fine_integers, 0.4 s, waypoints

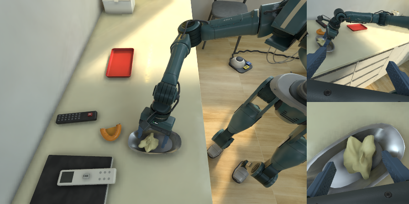R 573 -304 896, 39 11 -91, 45 -89 9, 84. L 337 65 1149, 10 -96 -25, -100 -10 0, 110. Camera 701 -121 1478, -35 -44 -83, -76 65 -3
57335,-30407,89604,-29757,-7329,-6534,8426,33717,6542,114887,14739,-13327,11423,11000

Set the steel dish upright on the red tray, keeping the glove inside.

56469,-30618,94446,-29828,-3785,-6398,5229,33696,6555,114896,14736,-13328,11426,11000
